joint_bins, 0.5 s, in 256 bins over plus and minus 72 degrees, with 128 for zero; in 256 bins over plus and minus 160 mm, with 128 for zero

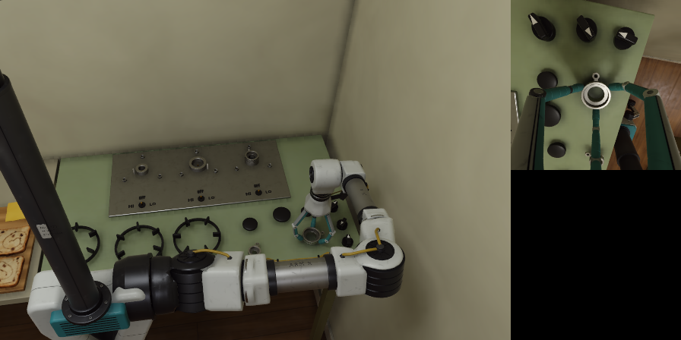R joints 59 103 -71 99 -85 75 16, 338 -578 25, 0 0 -100, -94 34 0, 56, tips 0 -34 200, 30 17 199, -30 18 200. Torso joints 339. Base. Camera -444 -243 1227, 66 -12 -74, -15 -99 3

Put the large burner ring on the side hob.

128 128 128 128 128 128 128 56 128 140 125 112 119 122 144 119 122 128 128 128 128
